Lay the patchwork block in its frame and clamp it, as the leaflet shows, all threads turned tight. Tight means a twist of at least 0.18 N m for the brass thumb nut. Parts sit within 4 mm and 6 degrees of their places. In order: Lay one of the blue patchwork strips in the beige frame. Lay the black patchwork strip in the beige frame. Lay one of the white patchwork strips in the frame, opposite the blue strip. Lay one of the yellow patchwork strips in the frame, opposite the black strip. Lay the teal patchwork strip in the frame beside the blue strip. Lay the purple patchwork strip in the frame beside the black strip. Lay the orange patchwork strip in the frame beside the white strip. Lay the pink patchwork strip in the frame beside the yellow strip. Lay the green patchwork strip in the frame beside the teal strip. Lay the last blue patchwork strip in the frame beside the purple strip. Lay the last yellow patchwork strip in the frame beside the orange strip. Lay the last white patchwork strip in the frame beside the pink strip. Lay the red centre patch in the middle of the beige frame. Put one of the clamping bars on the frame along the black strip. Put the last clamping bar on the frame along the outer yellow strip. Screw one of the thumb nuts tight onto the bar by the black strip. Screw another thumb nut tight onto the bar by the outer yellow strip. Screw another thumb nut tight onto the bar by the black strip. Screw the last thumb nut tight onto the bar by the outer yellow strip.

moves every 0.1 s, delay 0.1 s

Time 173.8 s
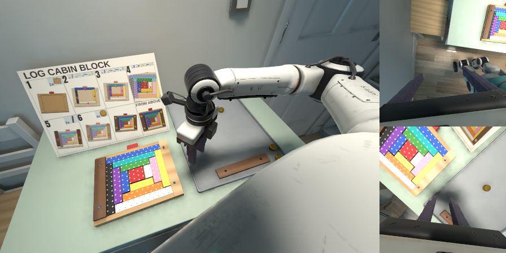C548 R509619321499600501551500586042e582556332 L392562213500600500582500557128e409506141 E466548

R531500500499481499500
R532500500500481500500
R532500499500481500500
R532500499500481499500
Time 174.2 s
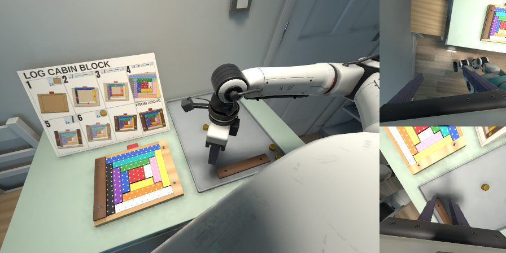C548 R523619321500600500524500597042e596552325 L392562213500600500582500557128e409506141 E466548

R531500500500481499500
R531501500500481500500
R532503500500481500500
R532506500500481500500
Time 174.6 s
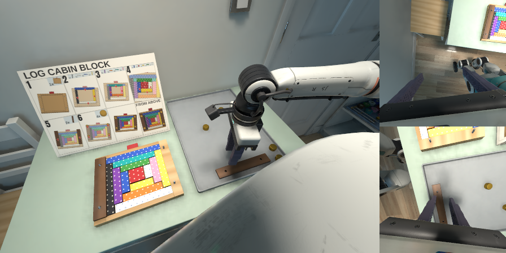C548 R538619321500600500492500600042e613543312 L392562213500600500582500557128e409505141 E466548

R529511500500481499500
R524516500500482499500
R514518500500488500500
R505517500500495500500
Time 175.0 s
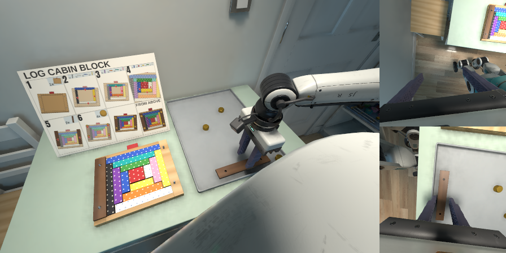C548 R548624321500600500469500595042e618539305 L392562213500600500582500557128e409506141 E466548

R501511500
R500505500
hold
hold
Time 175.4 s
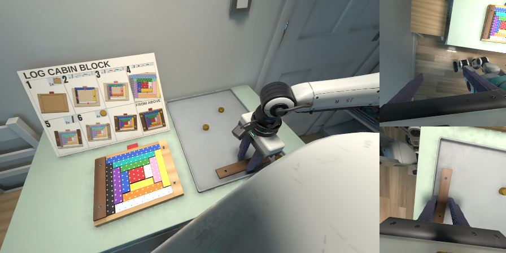C548 R549628321500600500467500594042e619539304 L392562213500600500582500557128e409506141 E466548

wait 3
R500503500
R500506500
R500509500
R500510500
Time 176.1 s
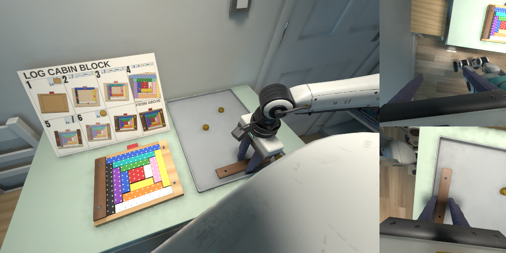C548 R548630321500600500467500594042e618539305 L392562213500600500582500557128e409505141 E466548

R500509500
R500507500
R500504500
hold
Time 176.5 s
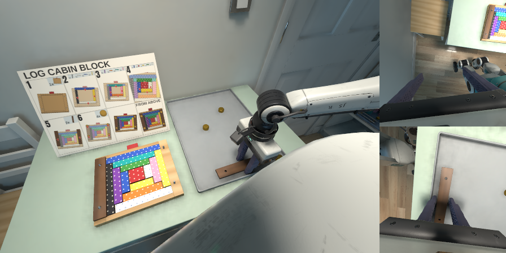C548 R548634321500600500467500594042e617540306 L392562213500600500582500557128e409505141 E466548

hold
R500500500500501500460
R500500500500501500460
R500500500500500500460
hold
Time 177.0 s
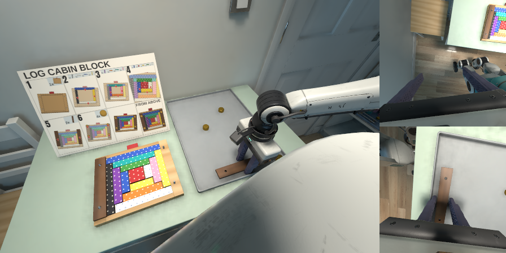C548 R548634321500600500468500595042e617540306 L392562213500600500582500557128e409506141 E466548

hold
R500500500500500500490
R500500500500500500490
R500500500500500500490
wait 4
R500491500
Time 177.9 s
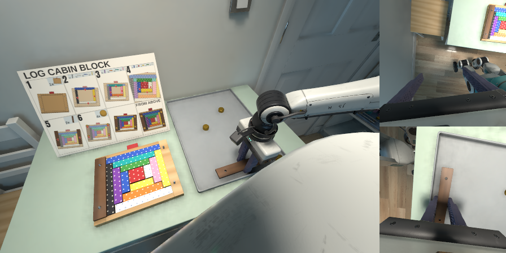C548 R548634321500600500468500595033e617540306 L392562213500600500582500557128e409506141 E466548

R499482500500499500500
R496477500500493500500
R491475500500487500500
R484478500499483500500
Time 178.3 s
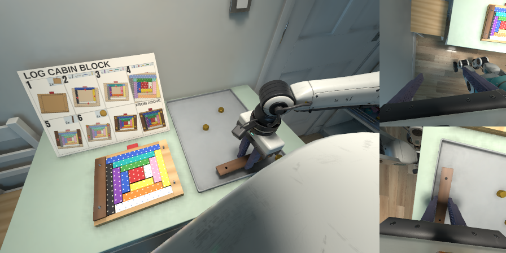C548 R547626321500600501461499592033e618539305 L392562213500600500582500557128e409505141 E466548

R478483500499481500500
R475489500500481500500
R473493500500481500500
R472496500500481500500
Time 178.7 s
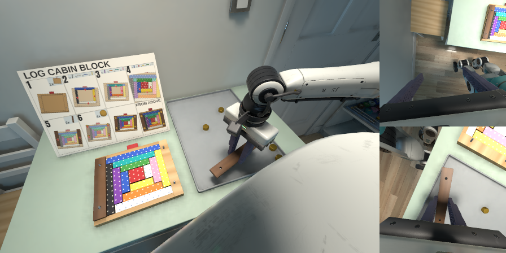C548 R538619321500600500437500577033e613543311 L392562213500600500582500557128e409505141 E466548

R471498500500481500500e473512524
R471500500500481500500
R472500500501481500500
R472500499500481501500
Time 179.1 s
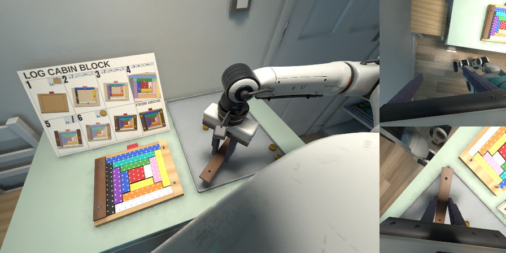C548 R525619321500600500417500556033e602549322 L392562213500600500582500557128e409505141 E466548

R472500500500481501500
R471500500500481500500
R471500500501481500500
R471500500500482500500
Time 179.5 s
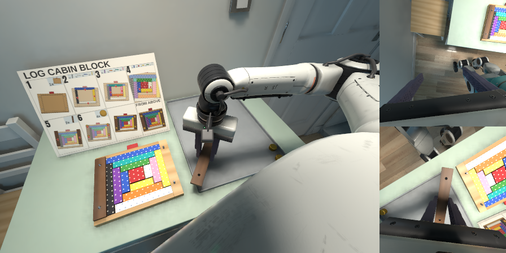C548 R513619321500600500404500529033e589554329 L392562213500600500582500557128e409505141 E466548

R472500500500482500500
R472500500500481501500
R472500500500481501500
R472501499500481500500
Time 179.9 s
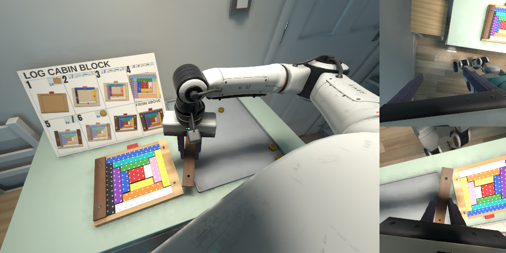C548 R500619321500600500400500501033e576557334 L392562213500600500582500557128e409505141 E466548

R472502499501481500500
R472505500501481501500
R474508501500482501500
R482512500500489500500
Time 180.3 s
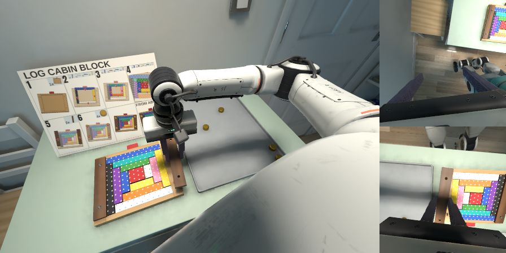C548 R488620321500600500404500472033e563558336 L392562213500600500582500557128e409505141 E466548

R490513500500496500500
R495509500
hold
R500501500
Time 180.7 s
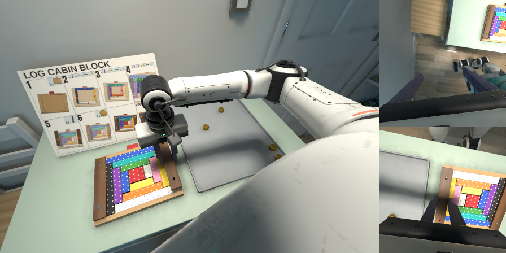C548 R484625321500600500406500466033e557560336 L392562213500600500582500557128e409505141 E466548

hold
hold
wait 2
R499501502
R499502505
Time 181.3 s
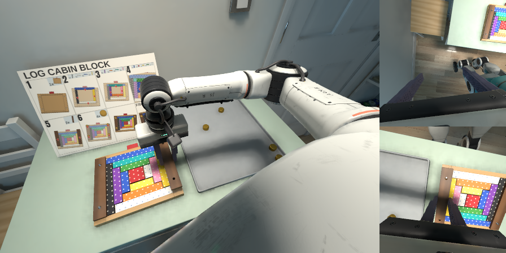C548 R484625321500600500406500466033e557561336 L392562213500600500582500557128e409506141 E466548

R499502504
hold
R500502500
R500504499
